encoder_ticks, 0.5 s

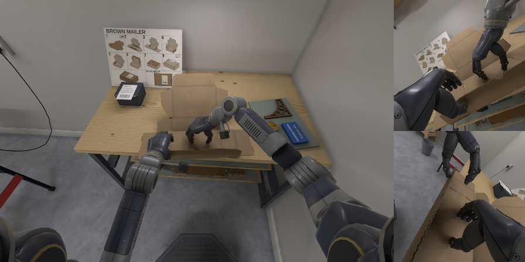R joints 20 50 -61 65 72 -71 -56, 525 -13 867, 1 1 -100, 10 99 1, 53, tips 15 12 124, 21 81 126, 4 81 125, -12 82 122, -27 84 109. L joints 11 -11 -26 118 -15 -49 19, 456 105 911, 37 -11 -92, -93 -3 -37, 44, tips 15 -22 124, 21 -81 125, 4 -81 125, -12 -82 122, -28 -84 109. Torso joints 618. Base. Head 0 52. Camera 103 -1 1473, 62 0 -79, 0 -100 0
2273,2619,1351,2786,2872,1245,1415,53,15,12,124,21,81,126,4,81,125,-12,82,122,-27,84,109,2169,1918,1747,3388,1874,1490,2261,44,15,-22,124,21,-81,125,4,-81,125,-12,-82,122,-28,-84,109,618,0,0,2048,2048,2639

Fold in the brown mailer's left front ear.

2270,2607,1347,2766,2870,1257,1395,53,12,14,125,21,83,126,4,81,125,-12,81,122,-27,84,109,2222,1968,1892,3349,2137,1410,2102,53,15,-14,124,21,-81,125,4,-81,125,-12,-82,122,-28,-84,109,617,0,0,2048,2047,2639
